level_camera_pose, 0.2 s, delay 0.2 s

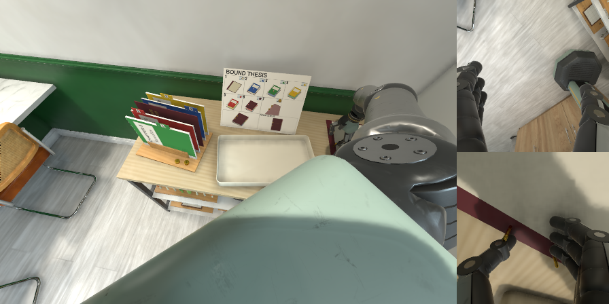R 574 745 550, -1 100 0, 46 1 -89, 45, tips 0 -32 145, 23 31 146, 0 31 146, -23 31 146. L -669 420 -87, 0 100 0, 85 0 52, 126, tips 0 76 145, 23 -74 147, 0 -74 147, -23 -74 147. Base. Head -32 58. Camera 1553, 0 85 52, 100 0 0
R644686387499600500546501411045t500500500i500500500m500500500r500500500 L333605228500600500585500552126t500500500i500500500m500500500r500500500 B500500500 E500500

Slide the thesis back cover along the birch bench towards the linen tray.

R644687383499600500519500402045i500499500m500499500r500499500 E501500
